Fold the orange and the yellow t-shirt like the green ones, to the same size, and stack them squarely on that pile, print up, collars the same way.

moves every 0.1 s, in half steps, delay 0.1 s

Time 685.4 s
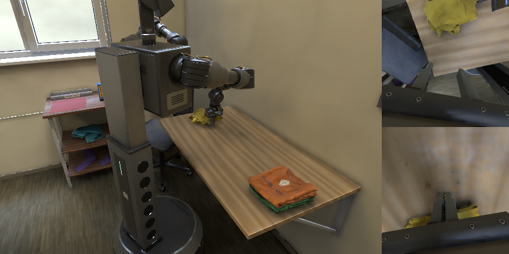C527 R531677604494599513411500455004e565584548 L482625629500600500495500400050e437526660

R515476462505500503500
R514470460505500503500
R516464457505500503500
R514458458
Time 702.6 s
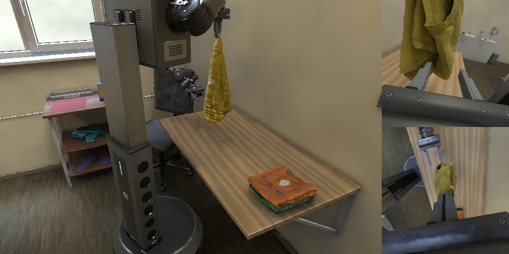C527 R531537575500600500589500545004e555440521 L515623579545514412411500455056e434565647

L516504457
L518506458
L518506458
L515504468
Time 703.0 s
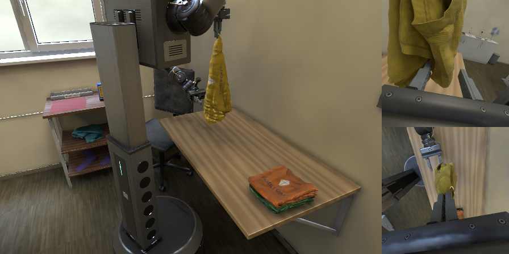C527 R531537575500600500589500545004e555440521 L519624570545514412411500455056e438568643

L511502475
hold
hold
hold
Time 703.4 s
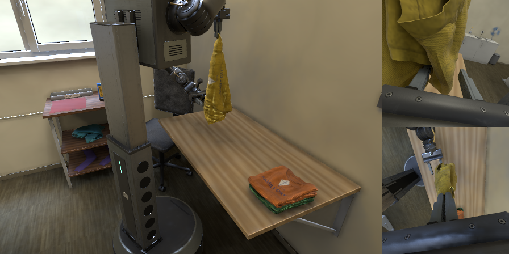C527 R531537575500600500589500545004e555440521 L521625566545514412411500455056e440569640

L500500500501500502460
L500500500501500502460
L499500498500500500460
L499500498500500500460
L500500500500500500472
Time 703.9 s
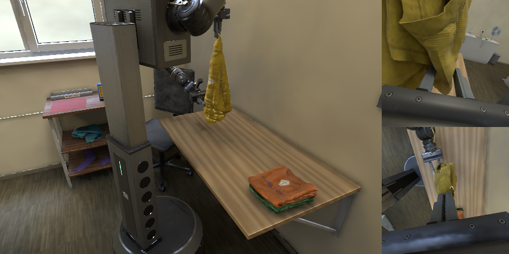C527 R531537575500600500589500545004e555440521 L521625566545514412411500455021e440569641

hold
hold
hold
hold
